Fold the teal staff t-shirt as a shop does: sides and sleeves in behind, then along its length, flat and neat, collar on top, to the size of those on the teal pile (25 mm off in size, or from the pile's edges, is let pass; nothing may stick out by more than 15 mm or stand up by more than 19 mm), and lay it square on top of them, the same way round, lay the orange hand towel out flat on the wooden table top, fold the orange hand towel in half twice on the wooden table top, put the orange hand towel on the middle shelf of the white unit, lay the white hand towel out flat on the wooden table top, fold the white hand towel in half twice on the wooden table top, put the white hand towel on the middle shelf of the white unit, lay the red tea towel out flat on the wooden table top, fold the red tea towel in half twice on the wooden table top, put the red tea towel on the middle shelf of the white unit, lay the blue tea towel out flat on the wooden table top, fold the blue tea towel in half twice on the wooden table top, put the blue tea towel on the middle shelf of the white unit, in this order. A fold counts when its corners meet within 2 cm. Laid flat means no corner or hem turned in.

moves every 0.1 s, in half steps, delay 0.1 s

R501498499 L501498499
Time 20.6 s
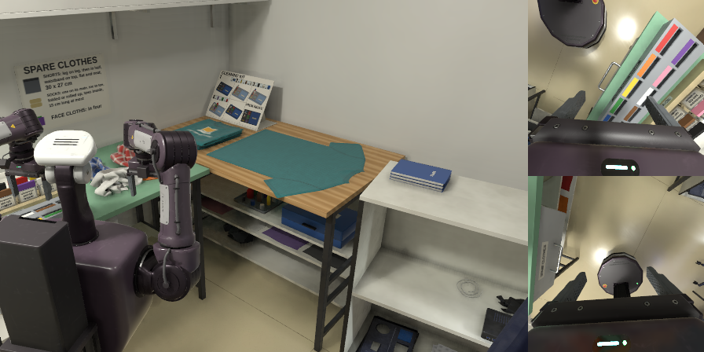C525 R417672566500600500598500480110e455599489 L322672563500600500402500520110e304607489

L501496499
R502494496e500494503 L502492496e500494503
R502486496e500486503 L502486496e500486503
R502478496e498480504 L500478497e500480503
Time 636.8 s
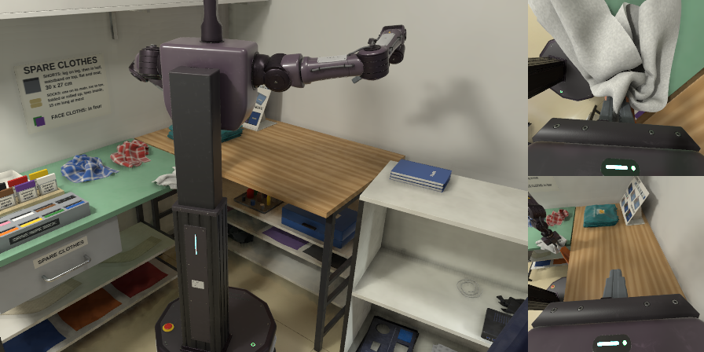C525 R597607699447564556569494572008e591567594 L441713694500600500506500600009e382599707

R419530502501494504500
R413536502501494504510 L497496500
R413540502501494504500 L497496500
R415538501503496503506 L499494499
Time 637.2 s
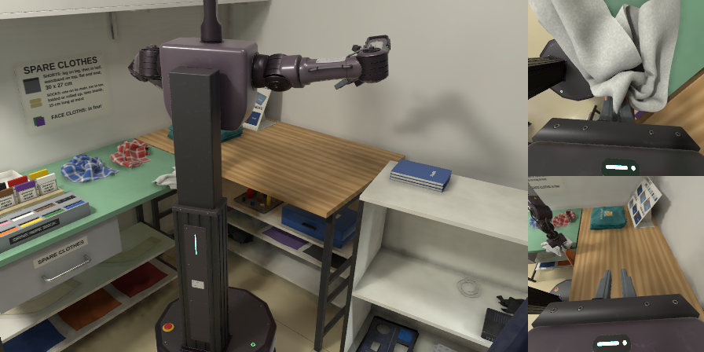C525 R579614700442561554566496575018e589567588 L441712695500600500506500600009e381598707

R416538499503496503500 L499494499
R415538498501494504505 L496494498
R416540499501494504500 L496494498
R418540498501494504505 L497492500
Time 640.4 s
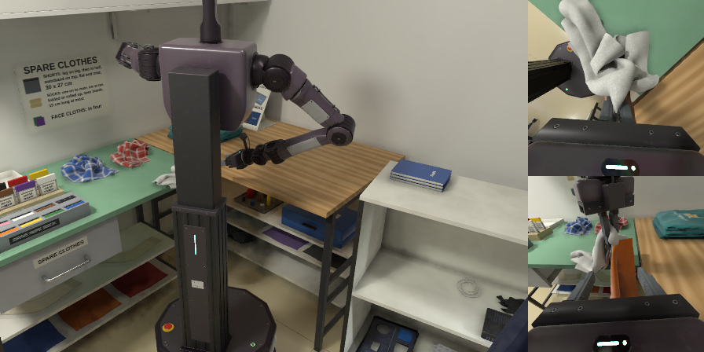C525 R462690682420534549552500586078e576629615 L436690695500600500506500600009e371585704

hold
hold
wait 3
R503500497 L501496499
R504502499
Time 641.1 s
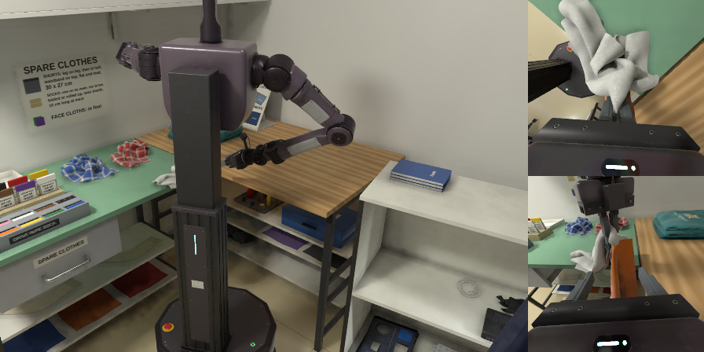C525 R462690682419534549552500586081e576629615 L436690695500600500506500600009e371585704

R501500499
hold
hold
R504498504499494499497
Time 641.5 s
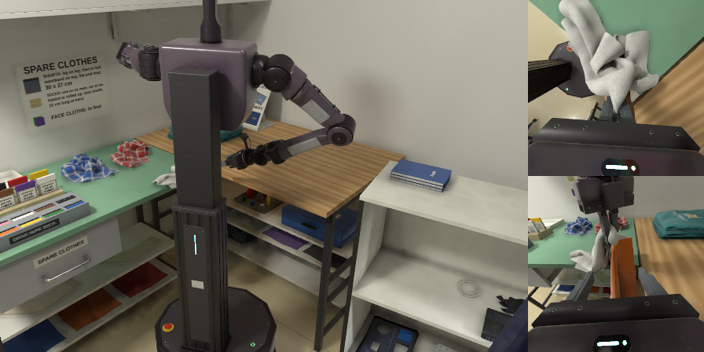C525 R463690682419534549552500586081e576629615 L436690695500600500506500600009e371585704

R509496513499486499493
R514494525500478497500
R515494529500472497495
R512494532500470497500
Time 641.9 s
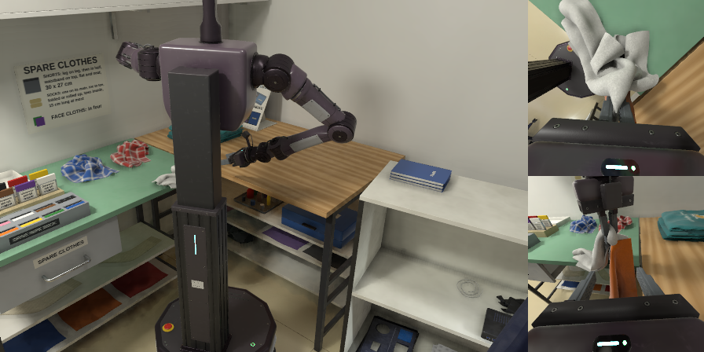C525 R465689686415535538541499591071e578626622 L436690695500600500506500600009e371585704

R508492530499470499496
R505490530499468499500
R503490527500468497496
R498492525499470496500
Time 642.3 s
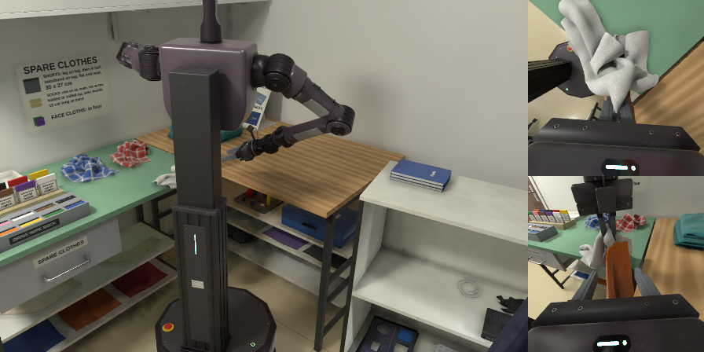C525 R467688693409537517518499598063e576624635 L436690695500600500506500600009e371585704

R493492522499470496496
R490492519500470497500
R486492515500470497496
R482492516500470497500
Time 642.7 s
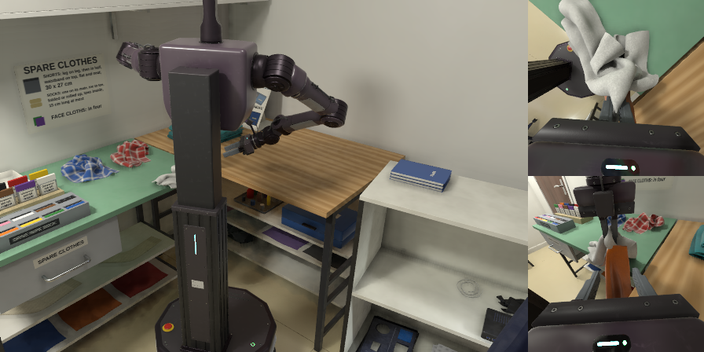C525 R465686699408539493493500600055e570622649 L436690695500600500506500600009e371585704

R478490517500468497496
R475492520500468497500
R473492521500470497495
R470492521502470496500
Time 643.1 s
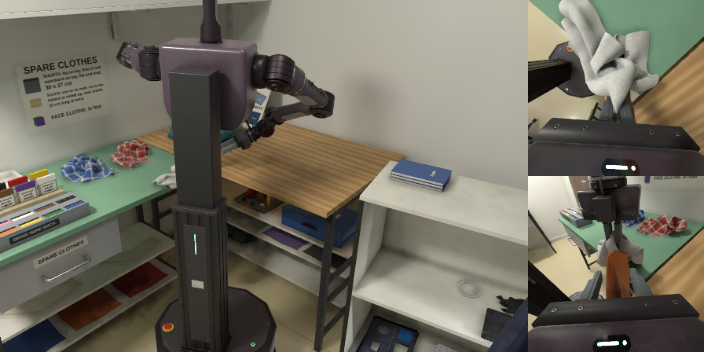C525 R460685703412540474472500596046e558617666 L436690695500600500506500600009e371585704

R468490521502472496500
R473492518501476499500
R482494513501484499500
R491496505501492499500
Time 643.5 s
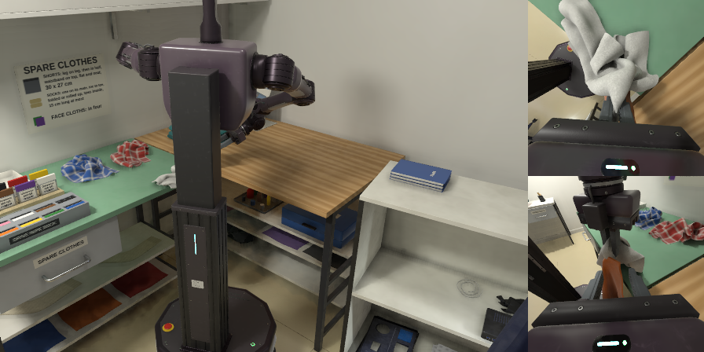C525 R454683708420542458454500589046e542610678 L436690696500600500506500600009e371585704

hold
hold
hold
hold
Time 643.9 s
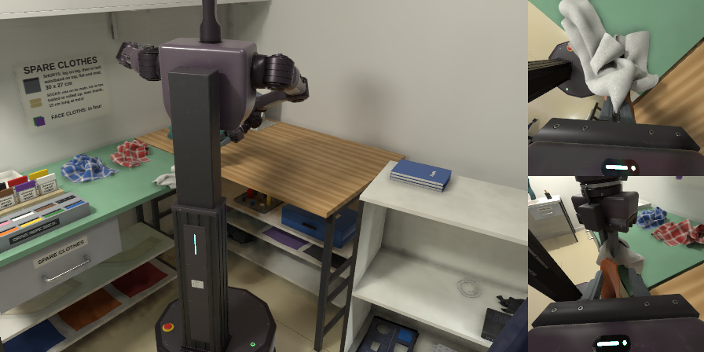C525 R453683708421543456452500588046e540610679 L436690695500600500506500600009e371585704

hold
hold
R500498494
hold
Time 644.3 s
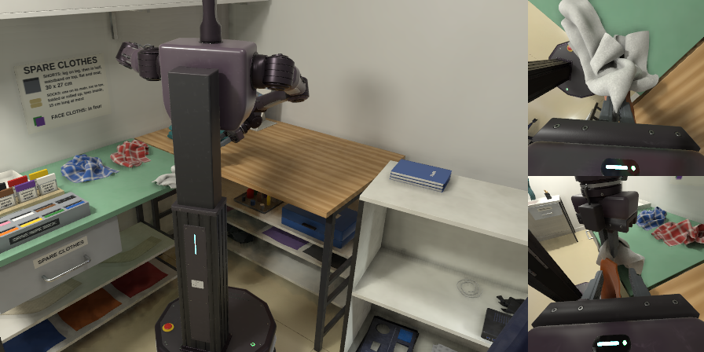C525 R453683708421543456452500588046e540610679 L436690695500600500506500600009e371585704

hold
hold
R495502491500500500497
R487506485
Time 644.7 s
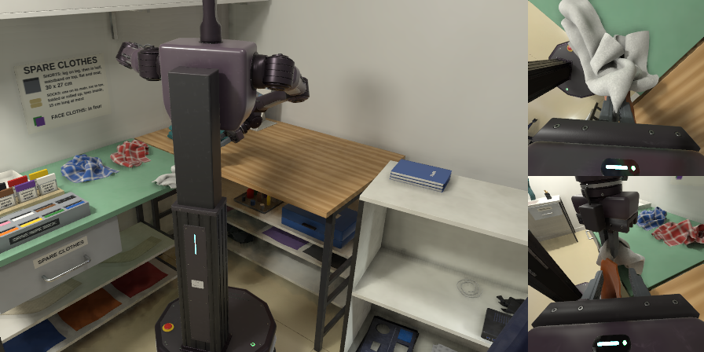C525 R452684707421543456452500588046e540610679 L436690695500600500506500600009e371585704

R479510479
R472512477500500500491
R467514475
R469514474
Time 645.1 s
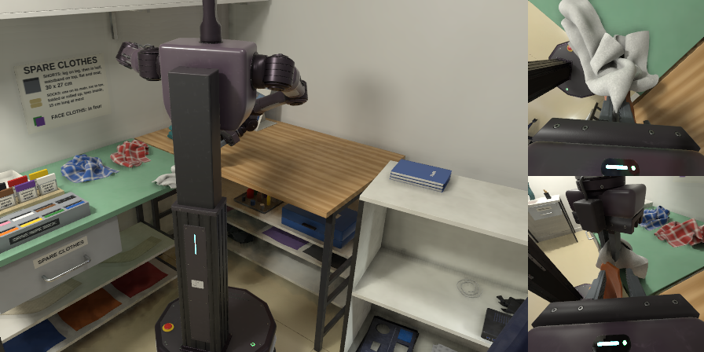C525 R446686703421543456452500588036e538614677 L436690695500600500506500600009e371585704

R477512477
R485508484
R492502491
R499498496501500501497
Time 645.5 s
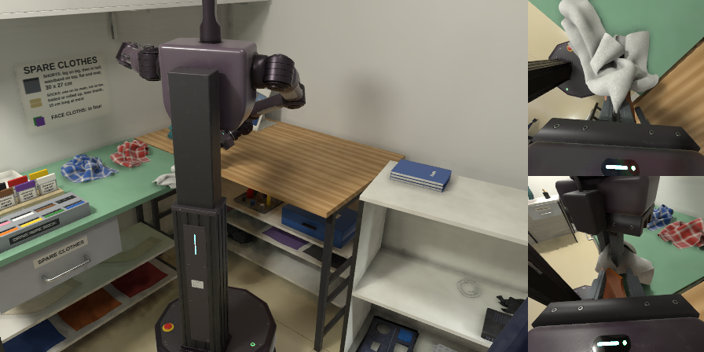C525 R442689700421543456452500588036e537616677 L436690695500600500506500600009e371585704

hold
R502498496500500500500
hold
R501498499500500500485
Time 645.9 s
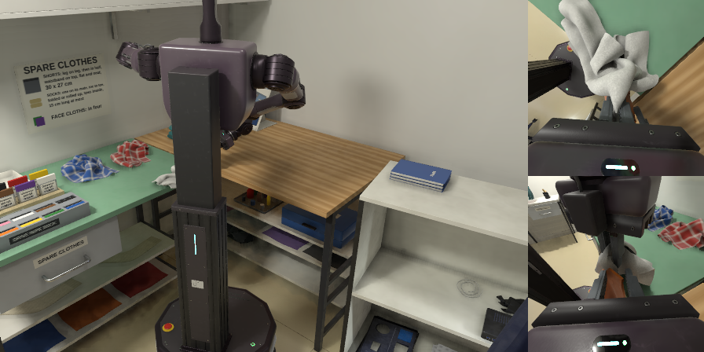C525 R442688700421542456452500588033e537616677 L436690695500600500506500600009e371585704

hold
hold
hold
R502498496500500500491
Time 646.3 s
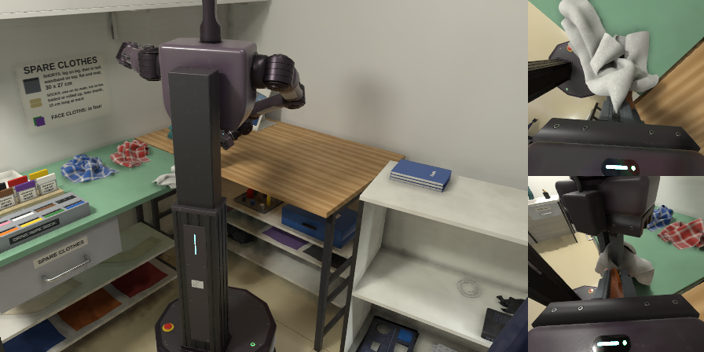C525 R442688700421542456452500587011e537616677 L436690695500600500506500600009e371585704

R502498496500500500491
R500500497500500500495
hold
R500498497
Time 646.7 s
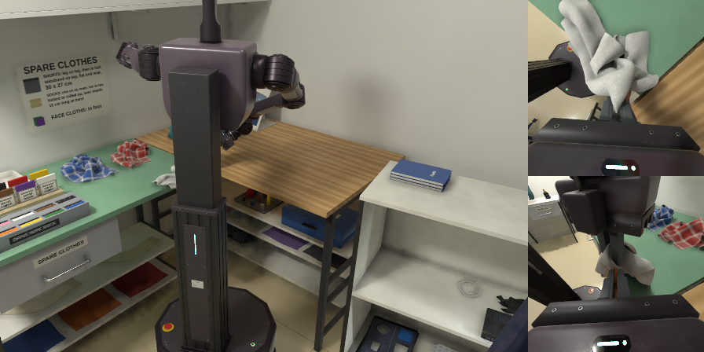C525 R442689700421542456451500587005e537616677 L436690696500600500506500600009e371585704

hold
hold
hold
hold
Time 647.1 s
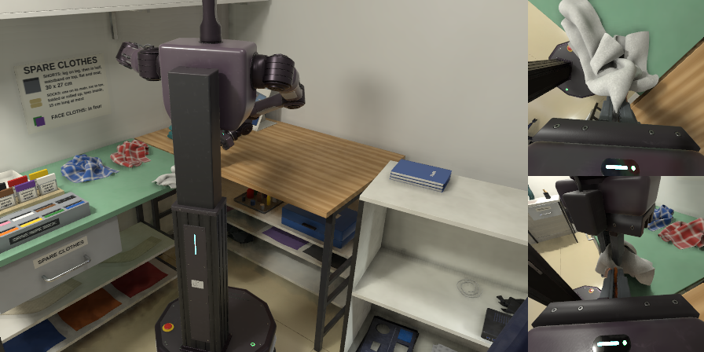C525 R442689700421542456451500587005e537616677 L436690695500600500506500600009e371585704

hold
hold
hold
hold
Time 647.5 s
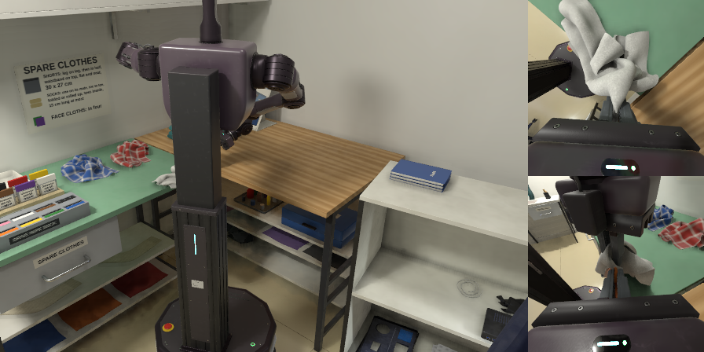C525 R442689700421542456451500587005e537616677 L436690696500600500506500600009e371585704

hold
hold
R503496497501502501500
R507496496501504501500
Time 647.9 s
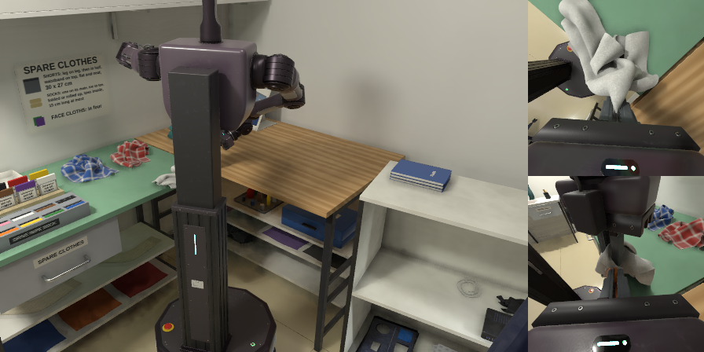C525 R442688700421542456452500588005e537616676 L436690696500600500506500600009e371585704

R513494497499506501500
R516492497498508504500
R516490497498510504500
R516490497500510503500
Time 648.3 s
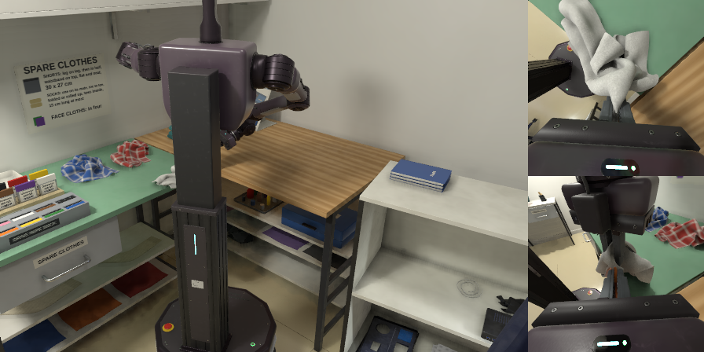C525 R445687700417540461458500591004e543618673 L436690695500600500506500600009e371585704

R517490498500508503500
R517492498500508503500
R517492498499508501500
R517490498498510504500
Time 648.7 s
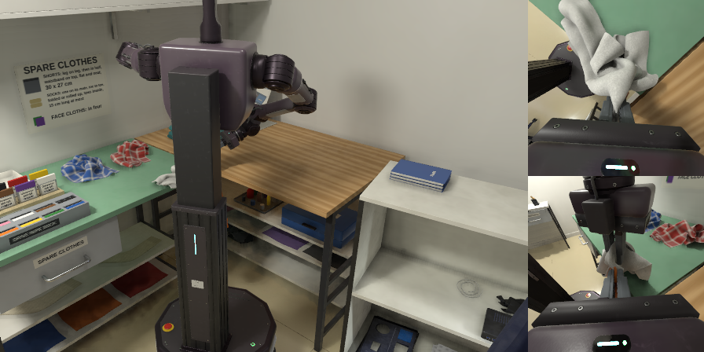C525 R448685700414539466463500593004e550619670 L436690696500600500505500600009e371585704

R517492498498510504500
R520494498499510501500
R521492500500508503500e523496487
R520492498500508503500
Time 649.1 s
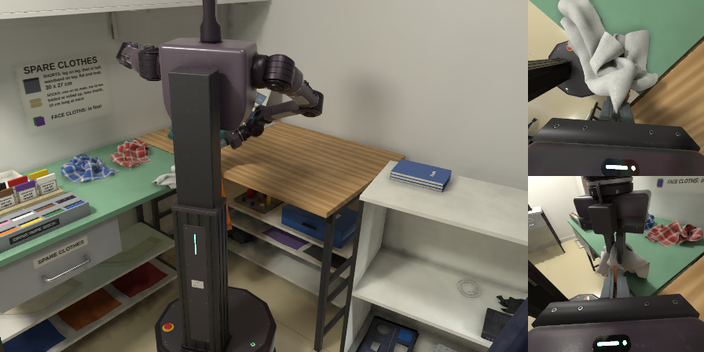C525 R451684699412536471469500595003e555620665 L436690696500600500505500600009e372585704

R521492500500510503500
R523492501499510501500
R521492503499508501500 L495500494
R518496503499506501500
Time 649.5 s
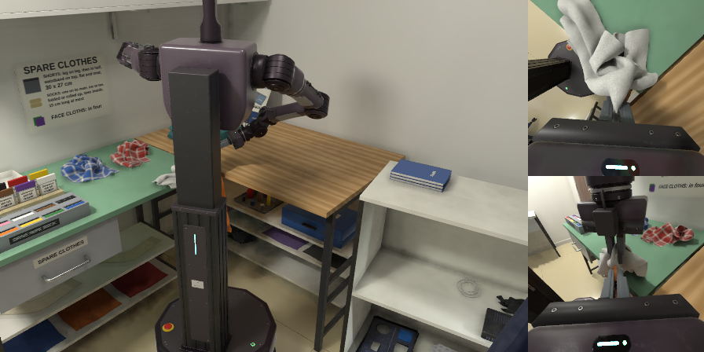C525 R454682699409534476475500597003e560621661 L437689696501600500505500600009e372585704

hold
R513500502
hold
hold
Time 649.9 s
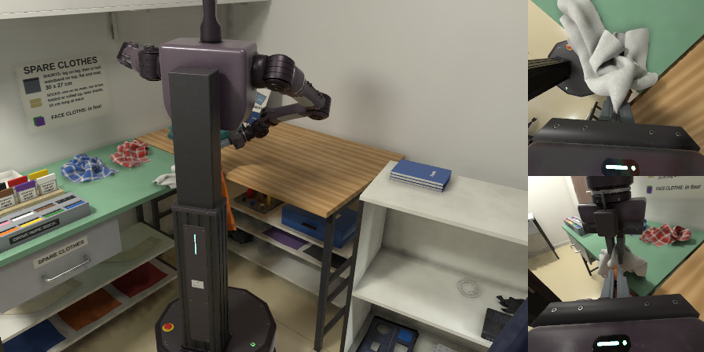C525 R454682699409534477476500597003e560621661 L437689696501600500505500600009e372585704

hold
hold
hold
hold
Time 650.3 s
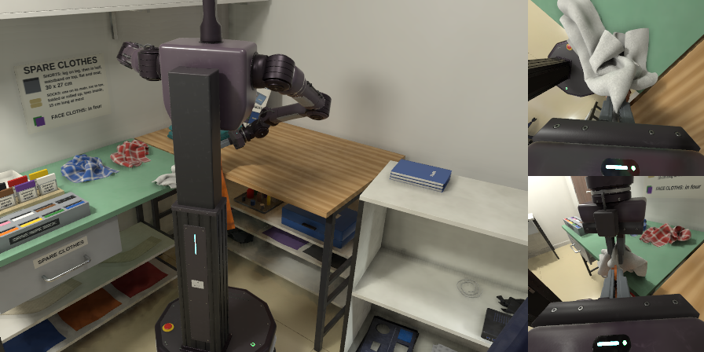C525 R454682699409534477476500597003e560621661 L437689696501600500505500600009e372585704

hold
hold
hold
hold
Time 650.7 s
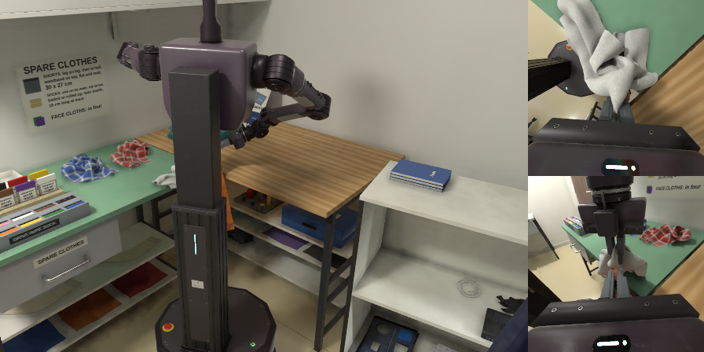C525 R454682699409534477476500597003e560621661 L437689696501600500505500600009e372585704

hold
hold
hold
hold
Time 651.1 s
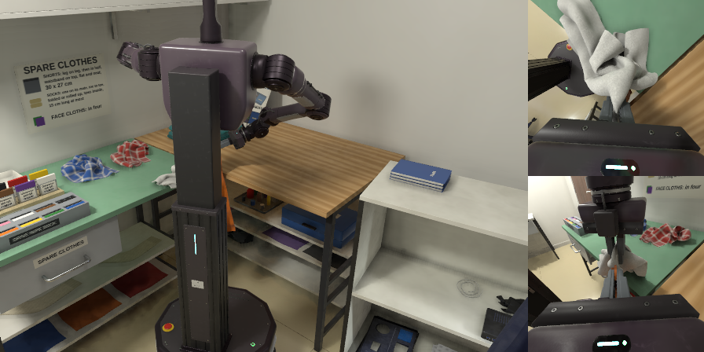C525 R454682699409534477476500597003e560621661 L437689696501600500505500600009e372585704

R513500502528490507500
R513500502554480513500
R512500505564478515500
R513500502567476515500
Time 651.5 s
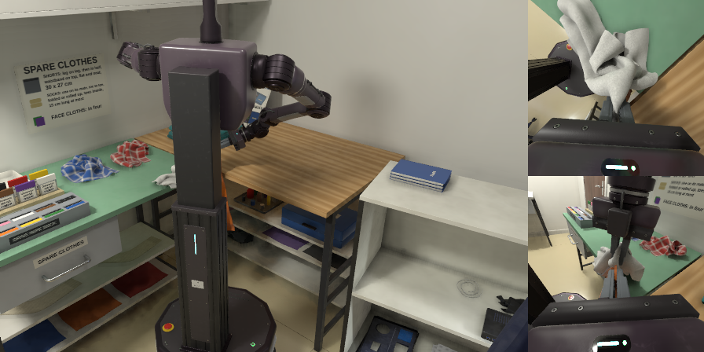C525 R454682699409534477466468588003e561619662 L437689696501600500505500600009e372585704

R513500502567476515500
R513500502567476515500
R513500502567476515500
R513500502566476514500
